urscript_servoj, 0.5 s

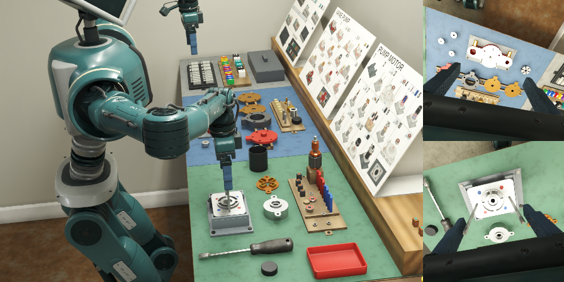R joints 112 68 -116 134 91 -79 69, 326 -250 132, 1 0 -100, 8 100 0, 99. L joints 0 116 18 120 -59 91 -146, 327 349 302, 0 0 -100, 0 100 0, 110. Torso joints 427. Base. Camera 153 -1460 845, 10 89 -45, 98 -15 -8
servoj([1.9462, 1.1786, -2.0329, 2.3385, 1.5899, -1.3870, 1.2047]) # right
rq_move(26) # right
servoj([-0.0025, 2.0325, 0.3112, 2.0905, -1.0222, 1.5857, -2.5436]) # left
rq_move(0) # left
set_torso([0.427])
set_base([0.000, 0.000, 0.0000])

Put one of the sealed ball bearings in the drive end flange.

servoj([1.9676, 1.1872, -2.0127, 2.3421, 1.6205, -1.4112, 1.1982]) # right
rq_move(20) # right
set_base([0.000, 0.000, -0.0001])
